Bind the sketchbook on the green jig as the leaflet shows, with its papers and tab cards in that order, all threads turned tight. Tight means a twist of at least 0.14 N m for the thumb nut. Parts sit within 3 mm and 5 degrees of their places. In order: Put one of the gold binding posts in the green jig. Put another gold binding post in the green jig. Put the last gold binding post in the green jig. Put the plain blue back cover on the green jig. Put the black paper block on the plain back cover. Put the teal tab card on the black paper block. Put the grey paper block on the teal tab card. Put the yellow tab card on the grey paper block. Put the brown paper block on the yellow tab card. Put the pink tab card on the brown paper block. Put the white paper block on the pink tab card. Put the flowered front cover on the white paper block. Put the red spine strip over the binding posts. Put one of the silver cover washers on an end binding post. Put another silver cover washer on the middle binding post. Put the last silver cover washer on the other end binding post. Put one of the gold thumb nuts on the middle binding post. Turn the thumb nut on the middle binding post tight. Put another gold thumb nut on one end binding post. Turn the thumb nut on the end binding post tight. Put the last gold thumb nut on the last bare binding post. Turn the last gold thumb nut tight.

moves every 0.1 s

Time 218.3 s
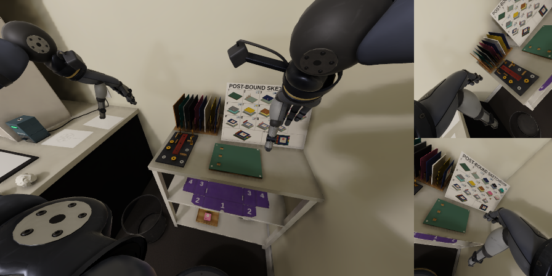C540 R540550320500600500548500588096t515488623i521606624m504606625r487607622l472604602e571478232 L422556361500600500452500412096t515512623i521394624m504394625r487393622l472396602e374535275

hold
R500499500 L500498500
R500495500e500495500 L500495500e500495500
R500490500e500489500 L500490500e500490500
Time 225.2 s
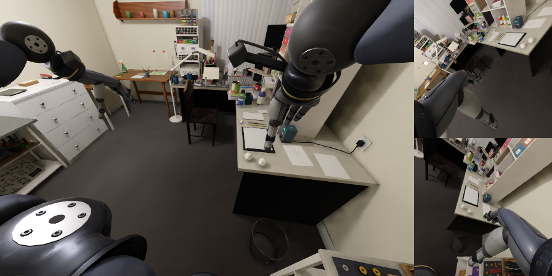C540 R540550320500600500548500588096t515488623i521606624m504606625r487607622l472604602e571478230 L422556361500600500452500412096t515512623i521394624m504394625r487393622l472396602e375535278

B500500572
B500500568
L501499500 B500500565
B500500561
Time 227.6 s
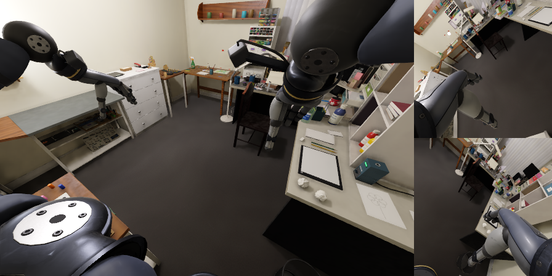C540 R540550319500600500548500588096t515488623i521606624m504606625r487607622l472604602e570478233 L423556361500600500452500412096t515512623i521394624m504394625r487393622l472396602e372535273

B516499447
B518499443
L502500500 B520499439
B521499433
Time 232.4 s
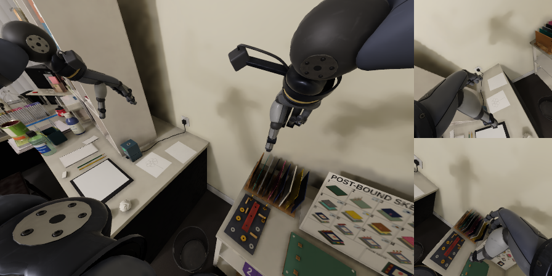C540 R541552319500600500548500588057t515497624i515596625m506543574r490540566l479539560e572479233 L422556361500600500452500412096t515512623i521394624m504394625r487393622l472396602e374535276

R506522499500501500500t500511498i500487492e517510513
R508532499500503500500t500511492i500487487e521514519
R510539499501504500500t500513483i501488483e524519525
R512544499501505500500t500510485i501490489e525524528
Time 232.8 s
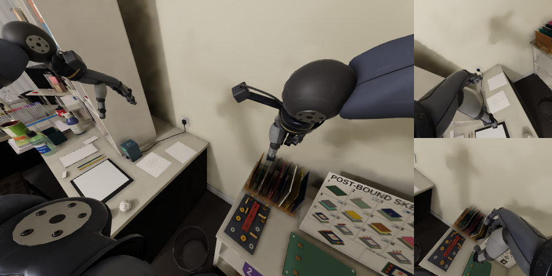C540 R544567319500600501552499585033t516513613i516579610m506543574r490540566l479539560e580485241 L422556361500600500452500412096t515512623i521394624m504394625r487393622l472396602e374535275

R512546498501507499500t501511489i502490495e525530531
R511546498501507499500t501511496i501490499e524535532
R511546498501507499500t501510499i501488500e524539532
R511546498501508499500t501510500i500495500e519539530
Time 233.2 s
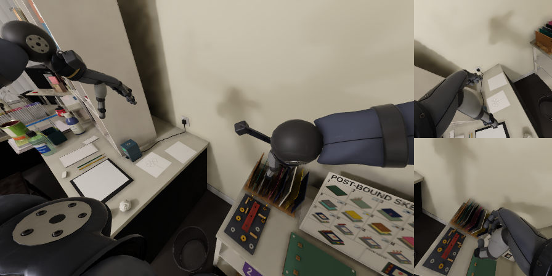C540 R549585318501600502560498580017t517523607i517568608m506543574r490540566l479539560e591500255 L422556361500600500452500412096t515512623i521394624m504394625r487393622l472396602e374535275

R512546498501509500500i501495500e515540527
R512546498501509499500e514543525
R512546498501509499500t500497499i501497499e516551523
R511546498501509499500t500503497i501491496m500500498r500500498l500500498e514553520
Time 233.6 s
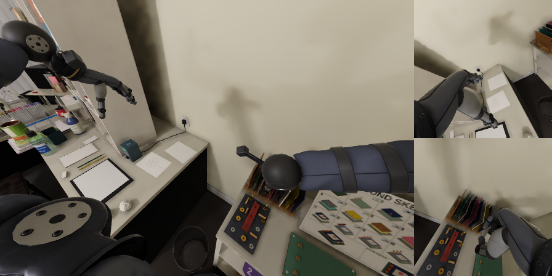C540 R555608317503600503571496570009t517528606i518563607m506543574r490540566l479539560e598519266 L422556361500600500452500412096t515512623i521394624m504394625r487393622l472396602e374535275

R512546498501509499500t500501500i500499500m500501500r501500500l500500499e512553516
R511546498501509499500t501506498i501495498m500500499r500500499l500500499e507548513
R511546497501509499500t500500501i499504502m500500501r500500501l500500501e505549509
R511546497501509499500m500500501e502545507
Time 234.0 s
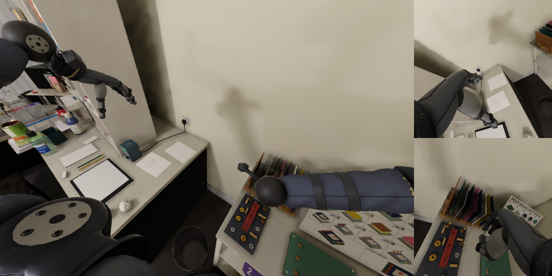C540 R559628316504600503580494559004t518532605i518560607m506543574r490540565l479539559e602541272 L422556361500600500452500412096t515512623i521394624m504394625r487393622l472396602e374535275

R511546498501509499500e502544504
R511545498501508499500e502546500
R512546498501507499500e500541499
R511545498501507499500
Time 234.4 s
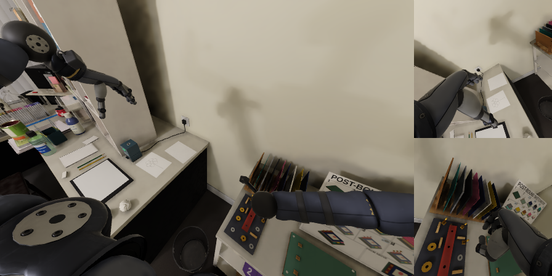C540 R565649316506600504587492549007t517531606i518562608m506543574r490540566l478539560e603560272 L422556361500600500452500412096t515512623i521394624m504394625r487393622l472396602e373535276

R509543498500506499500
R507538499500505499500e497537494
R504533499501504499500e497535493
R502526499e495522497
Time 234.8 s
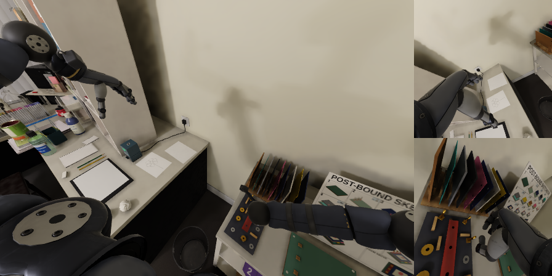C540 R567665315508600504590491543007t517531606i518562608m506543574r490540566l478539560e601575271 L422556361500600500452500412096t515512623i521394624m504394625r487393622l472396602e373535276

R500517500500501500500
R500508500500501500500
R500503500
hold
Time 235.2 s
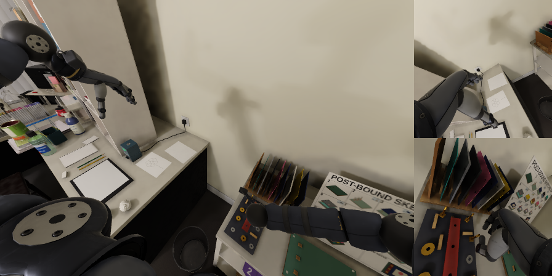C540 R567668315508600504590491542007t517531606i518562608m506543574r490540566l478539560e599579271 L422556361500600500452500412096t515512623i521394624m504394625r487393622l472396602e374535275

hold
R501506500
R501512500
R500515500
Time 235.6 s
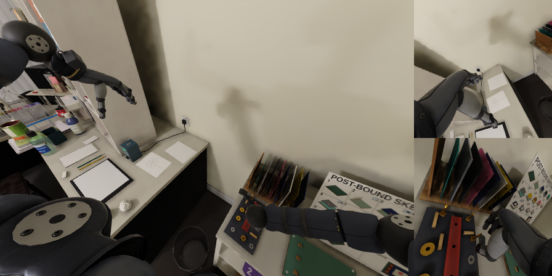C540 R568671316508600504590491542007t517531606i518562608m506543574r490540566l478539560e598580271 L422556361500600500452500412096t515512623i521394624m504394625r487393622l472396602e373535276

R500513500
R500507500
hold
hold
Rt500504500i500496500
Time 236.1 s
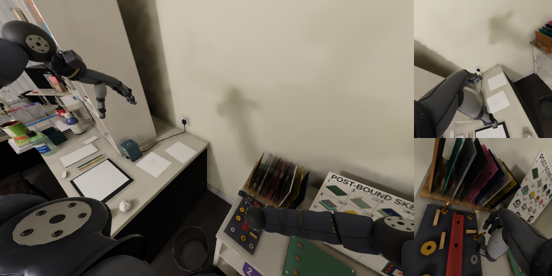C540 R567674316508600504590491542007t517531606i518562608m506543574r490540566l478539560e597582271 L422556361500600500452500412096t515512623i521394624m504394625r487393622l472396602e374535276

Rt500505500i501495500
hold
Ri501495500
Ri500495500
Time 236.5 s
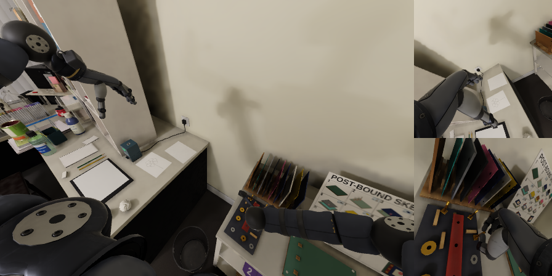C540 R568674316508600504590491542000t517536606i519556608m506543574r490540566l478539560e597582271 L422556361500600500452500412096t515512623i521394624m504394625r487393622l472396602e374535276

Rt500501500i500495500
Rt500502500i500495500
Rt500500499i500499499
Rt501502498i501498498m500500497r500500498l500500498
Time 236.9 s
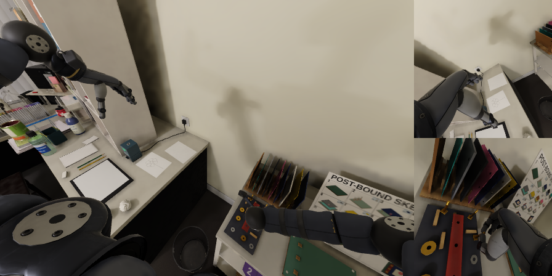C540 R568674316508600504590491542000t517536606i519554608m506543574r490540566l478539560e597582271 L422556361500600500452500412096t515512623i521394624m504394625r487393622l472396602e374535276

Rr500500497l501500497
Rt501504499i501496499m500500497
Ri500496499m500500497r500500497l501501497
Rt500503499m500500497r500500497
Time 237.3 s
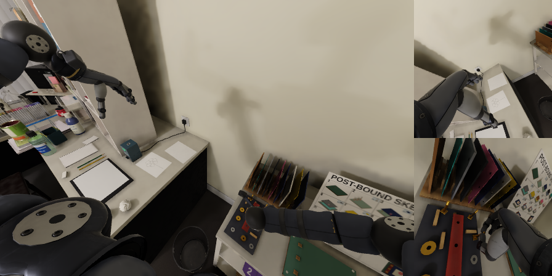C540 R568674316508600504590491542000t518536606i519553608m506544570r490540562l479540556e597582271 L422556361500600500452500412096t515512623i521394624m504394625r487393622l472396602e374535276

Rt500504499m500500497l500500498
Rt500504498m500500497r500501497l500500498
R500499500i501496498m500500497
R500493500m500500497l500501498
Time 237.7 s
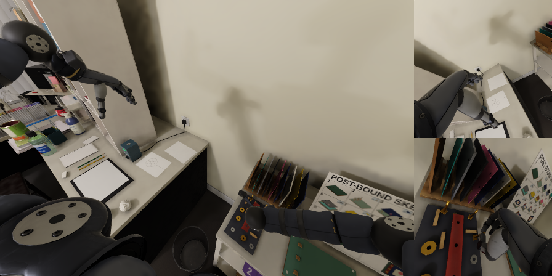C540 R567674316508600504590491542000t518536606i519553608m507544566r490541559l479540554e597582271 L422556361500600500452500412096t515512623i521394624m504394625r487393622l472396602e374535276

R500485500
R501477499m500501499r500501499l500501499
R504472497
R513475490
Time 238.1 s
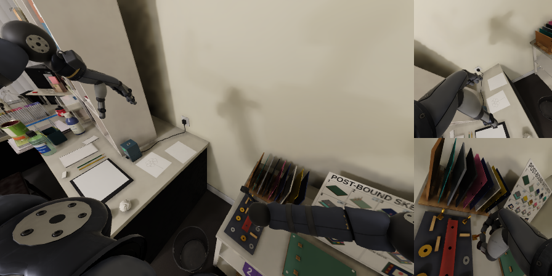C540 R569664315508600504590491542000t518536606i519553608m507544565r490542558l478541553e601576270 L422556361500600500452500412096t515512623i521394624m504394625r487393622l472396602e374535275

R525482482
R537491473
R546498466
R550501462
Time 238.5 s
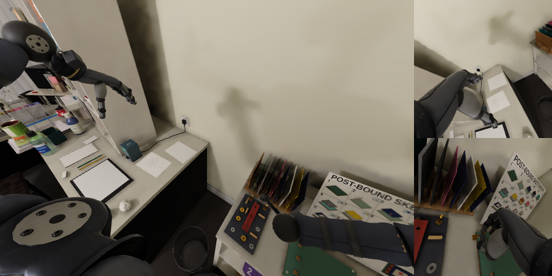C540 R583660304508600504590491542000t518536606i519553608m507545565r490542558l478541553e614569259 L422556361500600500452500412096t515512623i521394624m504394625r487393622l472396602e374535275

R548503464
R535515474
R521527485
R509528493
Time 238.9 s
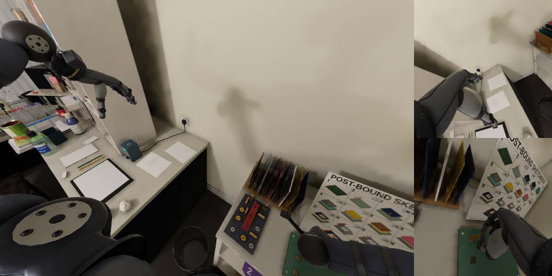C540 R599667293508600504590491542000t518536606i519553608m507545565r490542558l478541553e623569247 L422556361500600500452500412096t515512623i521394624m504394625r487393622l472396602e373535276

R503520499500499500500
R500510500
R499503500500500500500
R500500500
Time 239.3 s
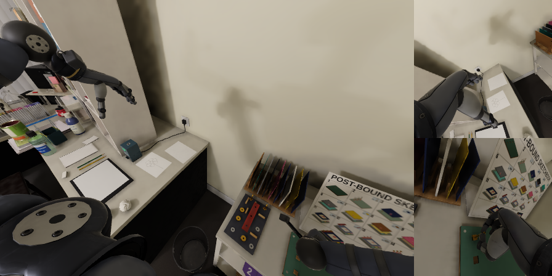C540 R600672292508600504590491543000t518536606i519553608m507545565r490542558l478541553e622572247 L422556361500600500452500412096t515512623i521394624m504394625r487393622l472396602e373535276

hold
hold
R501501500500502499500
R501502500499504498500
R501503500499503498500
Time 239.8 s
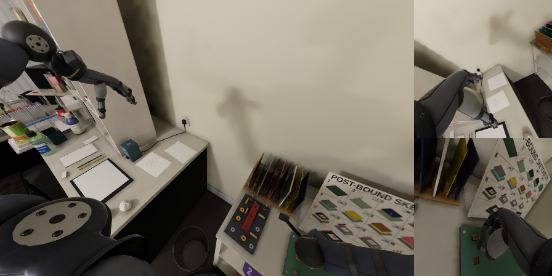C540 R600673292509600503591490540000t518536606i519553608m507545565r490542558l478541553e621573248 L422556361500600500452500412096t515512623i521394624m504394625r487393622l472396602e373535276

R501504499500502499500
R501504499
R500503500
hold
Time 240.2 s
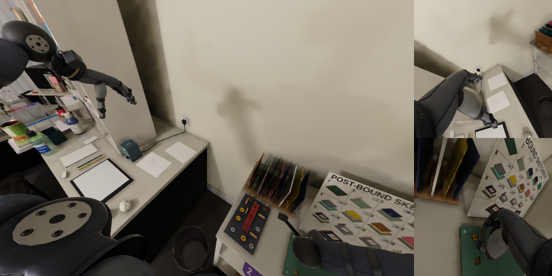C540 R600674292510599503592489538000t518536606i519553608m507545565r490542558l478541553e621575248 L422556361500600500452500412096t515512623i521394624m504394625r487393622l472396602e374535276

hold
R500500500
hold
Rt500503499i500497498
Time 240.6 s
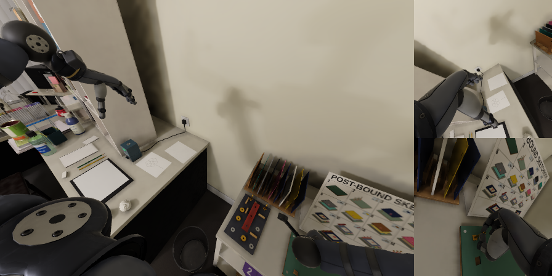C540 R600674292510599503592489538000t518536606i519553608m507545565r490542558l478541553e621575248 L422556361500600500452500412096t515512623i521394624m504394625r487393622l472396602e374535276

Rt500501500i500499500
Rt500499500i500501500
Rt500498500i500502500
Rt500496501i500504500
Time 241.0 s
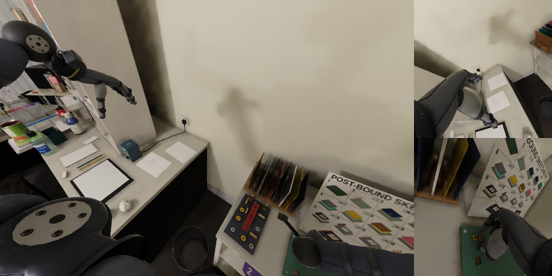C540 R600674292510599503592489538000t517535606i519554608m507545565r490542558l478541553e621575248 L422556361500600500452500412096t515512623i521394624m504394625r487393622l472396602e374535276

Rt500495501i500504500
Rt500496500i499507499m500499504r500500502l500499502
Rt500500499m500500506l501498503
Rm500499507r500499506l501497503
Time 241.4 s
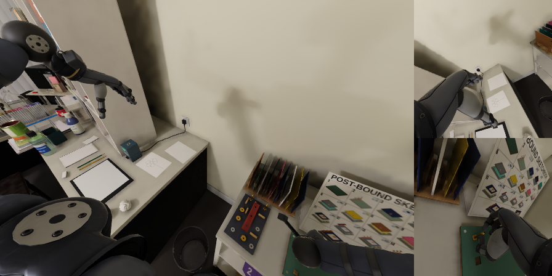C540 R600674292510599503592489538006t517531606i518561608m507544568r490542559l478540554e621575248 L422556361500600500452500412096t515512623i521394624m504394625r487393622l472396602e374535276

Rt500501500m500500505l501498503
R500499500m500500502r500499505l500500502
R500493500m500500502l500500502
R499486502500499500500
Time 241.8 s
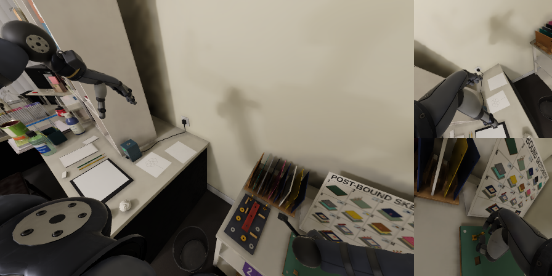C540 R600674292510599503592489538005t517532606i518562607m507544573r491540565l479538557e621574248 L422556361500600500452500412096t515512623i521394624m504394625r487393622l472396602e373535276

R492481511500494500500l500500502
R484481523500487500500t501499500i500501500
R475488537500479500500l500501501
R468496546500474501500t500499500l500501501
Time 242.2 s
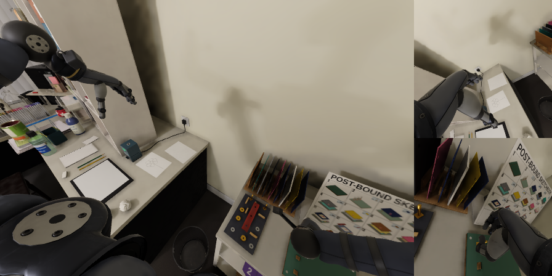C540 R595667299510599504585489551006t518532606i518563608m507543574r491540566l479538559e619569253 L422556361500600500452500412096t515512623i521394624m504394625r487393622l472396602e373535276

R466499550500471501500
R467499549500471501500
R469500545500475501500e485499518
R473500539500480501500e488506512
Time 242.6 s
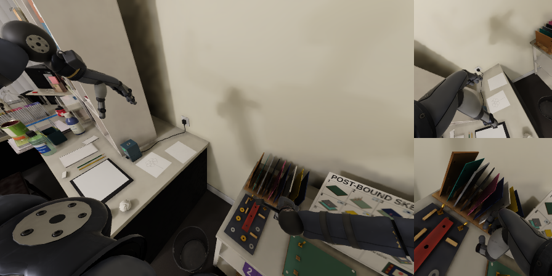C540 R579666323506600507554491584007t517531606i518563608m507543574r491540566l478539560e612567262 L422556361500600500452500412096t515512623i521394624m504394625r487393622l472396602e374535275

R483504525500488501500e491508508
R492507512501494501500
R497505504
hold
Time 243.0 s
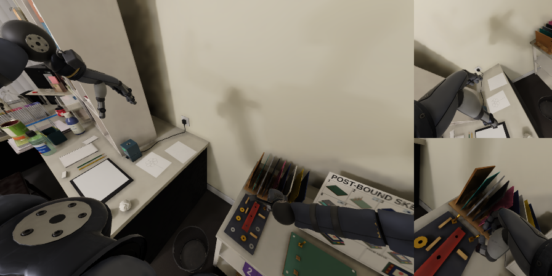C540 R574668330504600508543491590007t517531606i518563608m507543574r491540566l478539560e609570265 L422556361500600500452500412096t515512623i521394624m504394625r487393622l472396602e374535275

R501500500500500500500
hold
hold
R500508499
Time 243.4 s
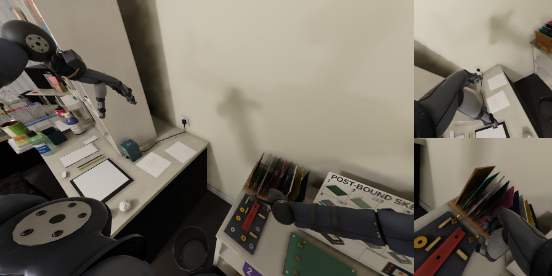C540 R574668330504600508543491590007t517531606i518563608m507543574r491540566l478539560e609570265 L422556361500600500452500412096t515512623i521394624m504394625r487393622l472396602e374535276

R500515499
R500516499
R500513500
R500508500
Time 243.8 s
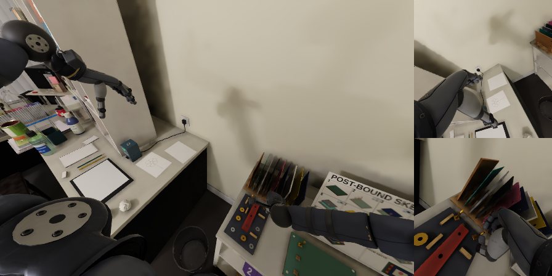C540 R574674330504600508543491590007t517531606i518563608m507543574r491540566l478539560e607574265 L422556361500600500452500412096t515512623i521394624m504394625r487393622l472396602e373535276

R500503500
hold
Rt500504500i500496500
Rt500505500i500495500
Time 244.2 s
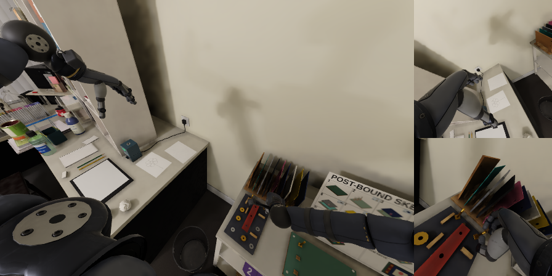C540 R574675330504600508543491590006t517532606i518562608m507543574r491540566l478539560e607575265 L422556361500600500452500412096t515512623i521394624m504394625r487393622l472396602e374535276

hold
Ri500495500
Ri501495500
Rt500501500i501495500
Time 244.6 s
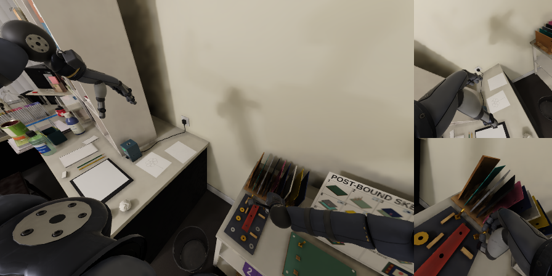C540 R574675330504600508543491590000t517536606i519556608m507543574r491540566l478539560e607575265 L422556361500600500452500412096t515512623i521394624m504394625r487393622l472396602e374535276

Rt500502500i501495500
Rt500499500i500499500
Rt500501498i500498498m500500499r500500499l500500499
Rt500502497i500498497m500500497r500500497l501500497
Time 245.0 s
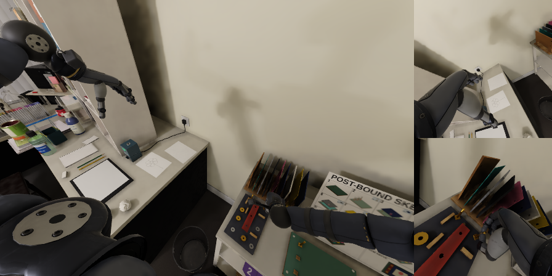C540 R574675330504600508543491590000t517536606i519554608m507543574r491540566l478539560e607575265 L422556361500600500452500412096t515512623i521394624m504394625r487393622l472396602e374535276

Rt501505498i501496498
Rt501504499m500500497r500500497
Rm500500497r499500497l500500498
Rm500500497l500500498
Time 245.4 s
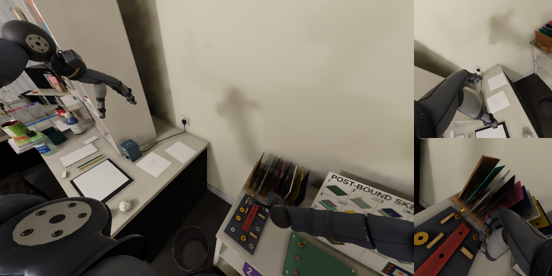C540 R574675330504600508543491590000t518537606i520553608m507544570r491540562l479539557e607575265 L422556361500600500452500412096t515512623i521394624m504394625r487393622l472396602e374535276

Rm500500497r500500497l500500498
R500498500m500500497l501501498
R500492500
R501485500m500501498r500501498l500501498
